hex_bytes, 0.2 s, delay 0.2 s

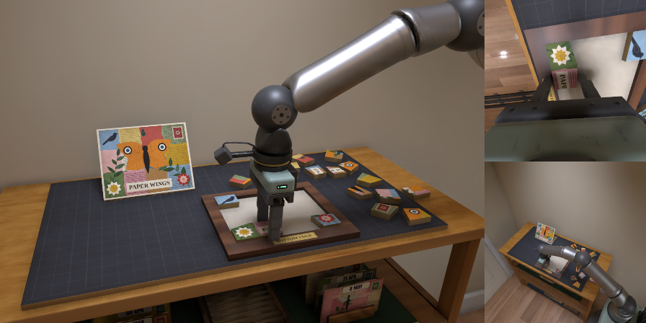R 54 410 652, -1 100 0, -26 0 97, 57. Base. Camera 449, 1 40 92, 100 -1 0

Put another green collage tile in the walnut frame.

8017FD7DD800800800718800800800
